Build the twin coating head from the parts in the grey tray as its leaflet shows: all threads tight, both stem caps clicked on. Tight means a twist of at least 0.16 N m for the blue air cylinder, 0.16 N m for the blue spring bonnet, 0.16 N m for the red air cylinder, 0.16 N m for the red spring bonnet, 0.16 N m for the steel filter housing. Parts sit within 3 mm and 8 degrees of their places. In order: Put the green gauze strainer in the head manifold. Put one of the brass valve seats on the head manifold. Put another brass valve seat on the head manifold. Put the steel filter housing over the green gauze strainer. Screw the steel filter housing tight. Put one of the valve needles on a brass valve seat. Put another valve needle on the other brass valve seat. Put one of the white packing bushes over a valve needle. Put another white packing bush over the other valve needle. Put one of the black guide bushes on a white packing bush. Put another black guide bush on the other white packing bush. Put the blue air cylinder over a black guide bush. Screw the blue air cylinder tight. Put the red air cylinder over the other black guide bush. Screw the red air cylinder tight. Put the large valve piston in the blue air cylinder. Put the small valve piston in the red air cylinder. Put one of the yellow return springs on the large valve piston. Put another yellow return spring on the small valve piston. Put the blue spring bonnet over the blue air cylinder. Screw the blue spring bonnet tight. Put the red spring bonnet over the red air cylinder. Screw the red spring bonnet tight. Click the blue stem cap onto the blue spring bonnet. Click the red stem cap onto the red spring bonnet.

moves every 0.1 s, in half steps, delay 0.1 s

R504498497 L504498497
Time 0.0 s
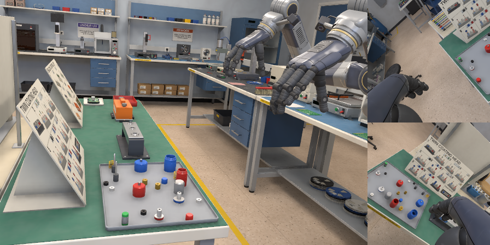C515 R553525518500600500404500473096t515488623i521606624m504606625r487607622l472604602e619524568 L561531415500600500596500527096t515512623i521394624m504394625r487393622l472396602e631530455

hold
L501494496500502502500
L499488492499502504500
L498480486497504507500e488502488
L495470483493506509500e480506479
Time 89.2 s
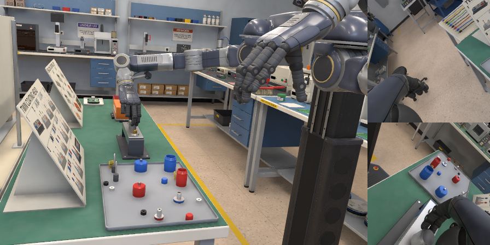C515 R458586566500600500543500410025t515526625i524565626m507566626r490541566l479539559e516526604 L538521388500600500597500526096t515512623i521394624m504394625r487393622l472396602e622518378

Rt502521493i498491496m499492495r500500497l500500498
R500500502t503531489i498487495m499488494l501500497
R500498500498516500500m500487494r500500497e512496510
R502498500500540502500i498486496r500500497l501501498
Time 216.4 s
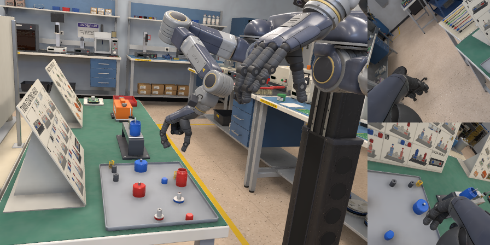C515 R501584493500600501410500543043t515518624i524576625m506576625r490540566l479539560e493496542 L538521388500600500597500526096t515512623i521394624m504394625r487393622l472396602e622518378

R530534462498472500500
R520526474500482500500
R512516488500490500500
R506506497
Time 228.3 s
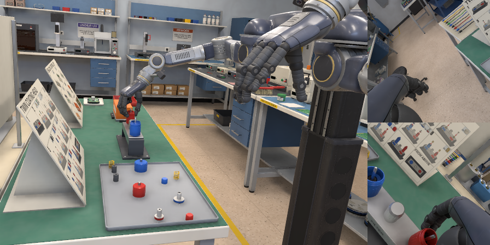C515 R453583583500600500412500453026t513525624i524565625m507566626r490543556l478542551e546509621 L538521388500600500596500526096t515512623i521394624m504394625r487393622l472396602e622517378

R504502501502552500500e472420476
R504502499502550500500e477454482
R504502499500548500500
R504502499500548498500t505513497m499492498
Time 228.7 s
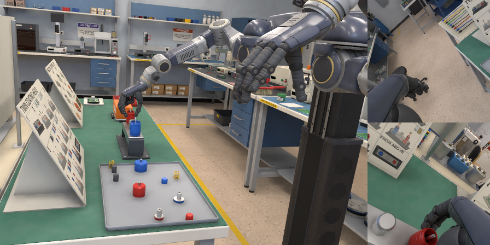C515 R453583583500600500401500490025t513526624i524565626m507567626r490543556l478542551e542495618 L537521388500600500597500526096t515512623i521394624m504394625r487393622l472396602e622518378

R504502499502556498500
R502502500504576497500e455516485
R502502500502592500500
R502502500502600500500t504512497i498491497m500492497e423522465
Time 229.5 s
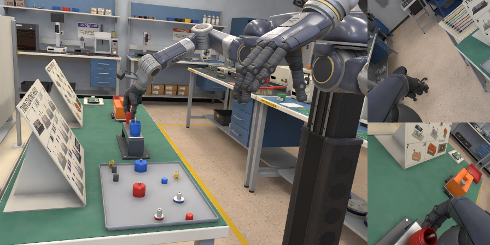C515 R453583583499600499456500590026t516526624i523566625m506566625r490543556l478542551e521502607 L538521388500600500597500526096t515512623i521394624m504394625r487393622l472396602e622518378

R504500497502602498500
R504500497502582498500
R504500497499558496500t501509498i499494499m500495499e470524467
R502500498500534498500t500503500i500498500m500499500
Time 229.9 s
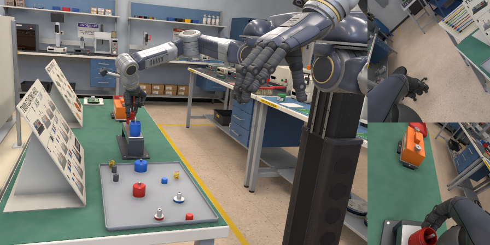C515 R453583583499600500526500596026t516526624i523566625m506566625r490543556l478542551e509509597 L538521388500600500597500526096t515512623i521394624m504394625r487393622l472396602e622518378

Rt500499500i500501500m500501500
Rt500498500i500502500m500502500
R502500500500498498500t500496500i499503500m500503500
R502500500500496498500t500495500i499504500m500505500
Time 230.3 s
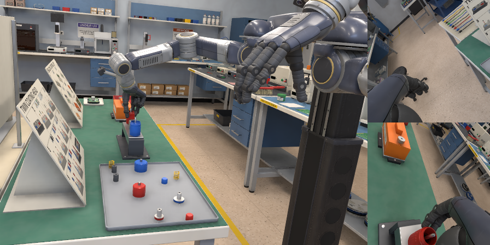C515 R454583583499600500540500592029t516524624i524568626m506568625r490543556l478542551e507510595 L538521388500600500597500526096t515512623i521394624m504394625r487393622l472396602e622518378

R502498500500490500500i500506500m500505500r500500503l500500503
R502498502500472500500t499498500i501504500r500497506l501498505
R503498504500450500500r500499504l501497504e515478518
R502498502500424500500r500498505l500498504
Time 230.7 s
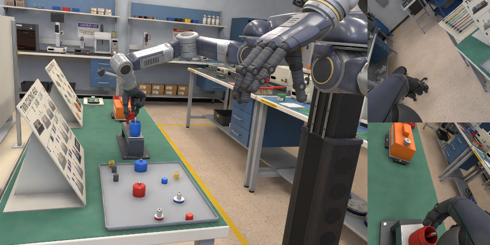C515 R453583582500600500530500595039t516520624i523574626m506574626r490542559l478541554e508510596 L537521388500600500597500526096t515512623i521394624m504394625r487393622l472396602e622518378

R502498502500406500500r500499505l500499504e546464543
R502500502500398500500r500498503
R502498502500396500500r500500502e570470553
R502498500498394500500e578472552
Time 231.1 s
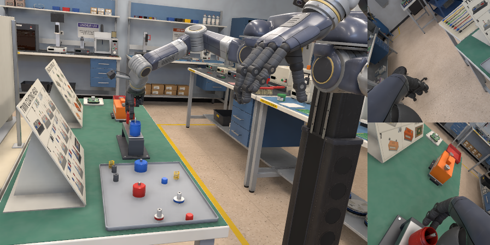C515 R453583583500600500465500594040t515519624i524574626m506574626r490540565l478539559e518503605 L538521388500600500597500526096t515512623i521394624m504394625r487393622l472396602e622518378

R502498500498396502500
R502500502498402502500e575482538
R502500502498408500500
R500498502498424500500e540476511
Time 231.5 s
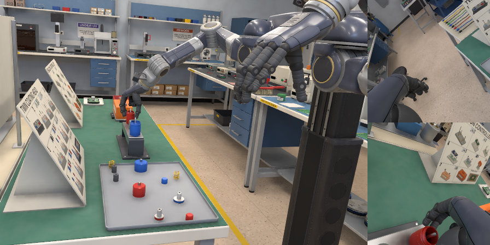C515 R454583583501600500410500543040t515519624i524574626m506574626r490540566l478539559e534498615 L538521388500600500597500526096t515512623i521394624m504394625r487393622l472396602e622518378

R498498502498442502500
R498498502498450502500
R500498502500452500500
R500498502500452500500
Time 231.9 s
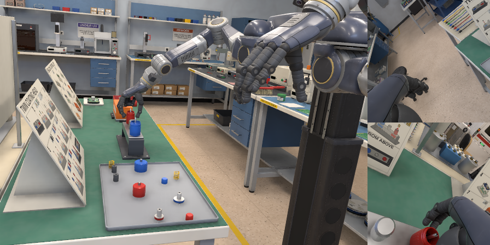C515 R454583582500600500400500495040t515519624i524574626m506574626r490540566l478539559e540494617 L538521388500600500597500526096t515512623i521394624m504394625r487393622l472396602e622518378

R500498500500448502500e535590528
R502498502500446502500e530614523
R502498502500446500500e518614509
R500498500500436500500e495612493
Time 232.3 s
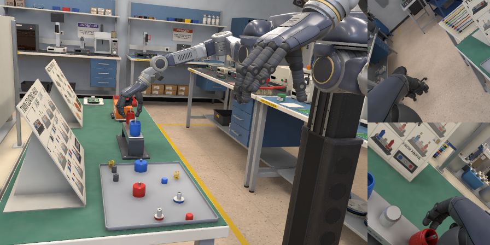C515 R453583583500600500409500458040t515520624i524574626m506574626r490540566l478539559e546510621 L538521388500600500597500526096t515512623i521394624m504394625r487393622l472396602e622518378

R502500500500418500500
R502500500500404500500
R502500500500398500500
R502500500500396500500e403496454
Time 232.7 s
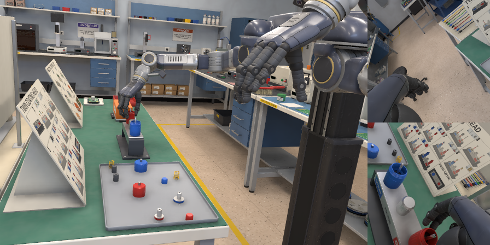C515 R453583583500600500447500415040t515520624i524574626m506574626r490540566l478539559e540528618 L538521388500600500597500526096t515512623i521394624m504394625r487393622l472396602e622518378

R502498500500394500500
R502496500502402500500e400468436
R502496500502422500500
R500496502502446502500
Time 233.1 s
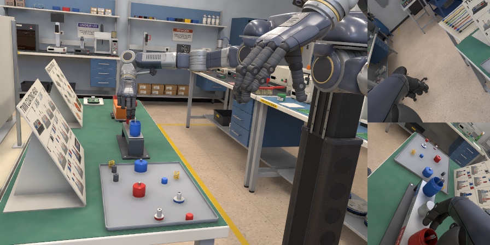C515 R454583582500600499520499402040t515520624i524574626m506574626r490540566l478539559e520525606 L537521388500600500597500526096t515512623i521394624m504394625r487393622l472396602e622518378

R502498502502474500500
hold
hold
hold
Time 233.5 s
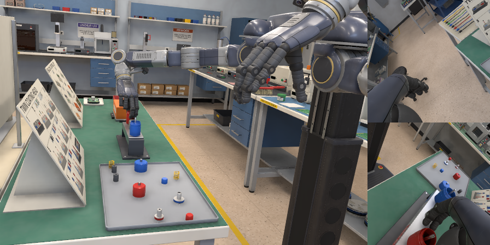C515 R454583583500600499543499410040t515520624i524574626m506574626r490540566l478539559e513523601 L538521388500600500597500526096t515512623i521394624m504394625r487393622l472396602e622518378

Rt500505500i500494500m500494500
hold
Ri500493499m500494499
Rt500499500i500493500m500494500
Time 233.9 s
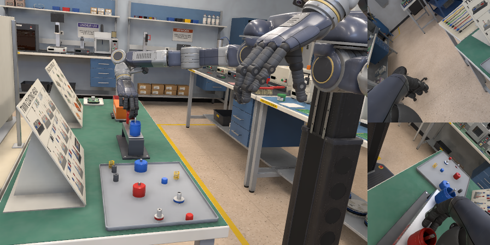C515 R453583583500600500543500410032t515523624i524570626m506570626r490540566l478539559e513523601 L538521388500600500597500526096t515512623i521394624m504394625r487393622l472396602e622518378

Ri500494500m500495500
Ri499500500m500495500
Rt500503500i499497499m500499499
Rt501509498i499495498m500497498r500500499l501500499
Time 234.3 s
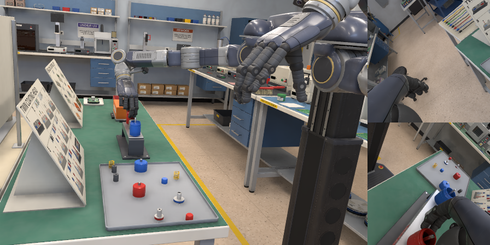C515 R454583582500600500543500410029t515521624i524566626m506564626r490540566l478539559e513523601 L538521388500600500597500526096t515512623i521394624m504394625r487393622l472396602e622518378

Rt501511498i499493498m500496498r500500497l501500497
hold
R502498502500508500500r500500497l501500497
R502500502500528502500r500500497l501500498
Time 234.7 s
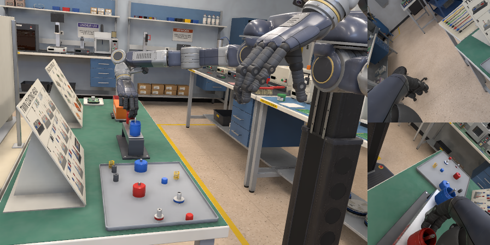C515 R453583583500600500542500409027t515524624i524566625m506565625r490540563l479539557e513523601 L538521388500600500597500526096t515512623i521394624m504394625r487393622l472396602e622518378

R502500502500554502500m500495498l500500498e548508544
R503500504500580500500t501511498i499492498m500494498r500500497l500500498
R503500504500600500500t501512498l500500498e596512563
R504500501500606500500t502513497i499491498m499493498r500501497l500501498
